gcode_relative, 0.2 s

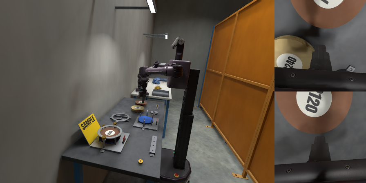R 463 -272 85, 0 0 -100, 91 41 0, 0. L 388 -101 85, 0 0 -100, -91 -41 0, 0. Base. Camera 180 1460 624, 17 -95 -25, -98 -20 7

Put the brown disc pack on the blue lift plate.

T1 G91 G1 X1.0 Y-15.7 Z-11.5
T2 G91 G1 X0.0 Y-14.4 Z-10.7
